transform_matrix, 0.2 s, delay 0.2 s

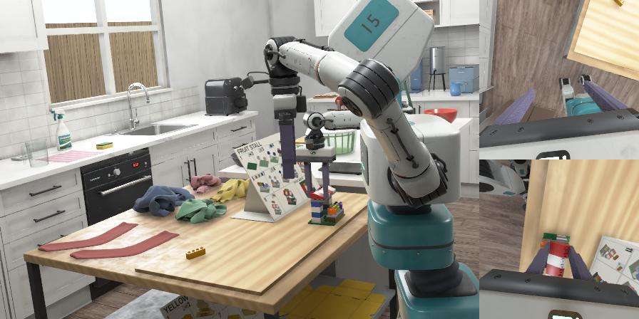R 268 -471 118, 0 0 -100, 94 -35 0, 47. L 324 183 371, 0 0 -100, 0 -100 0, 128. Base. Camera 258 1450 657, 14 -97 -20, -99 -12 -8
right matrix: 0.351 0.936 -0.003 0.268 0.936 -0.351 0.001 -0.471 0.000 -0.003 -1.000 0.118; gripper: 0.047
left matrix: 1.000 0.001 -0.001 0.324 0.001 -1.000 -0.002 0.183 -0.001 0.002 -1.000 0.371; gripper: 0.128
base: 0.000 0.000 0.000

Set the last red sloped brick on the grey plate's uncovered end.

right matrix: 0.351 0.936 -0.004 0.267 0.936 -0.351 0.001 -0.472 -0.001 -0.004 -1.000 0.099; gripper: 0.036
left matrix: 1.000 0.001 -0.002 0.325 0.001 -1.000 0.000 0.181 -0.002 0.000 -1.000 0.371
